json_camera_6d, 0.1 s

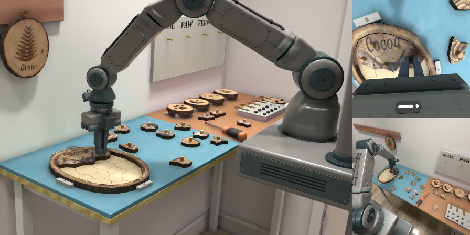R -226 96 1378, -6 95 30, 71 -17 68, 9. Base. Camera 1331, 6 -95 -30
{"arm": {"position": [-0.226, 0.096, 1.378], "rotation": [-0.697, -0.260, 0.668, 0.714, -0.170, 0.679], "gripper": 0.009}, "base": [0.000, 0.000, 0.000]}

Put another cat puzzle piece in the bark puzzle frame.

{"arm": {"position": [-0.226, 0.097, 1.378], "rotation": [-0.698, -0.260, 0.668, 0.714, -0.171, 0.679], "gripper": 0.028}, "base": [0.000, 0.000, 0.000]}
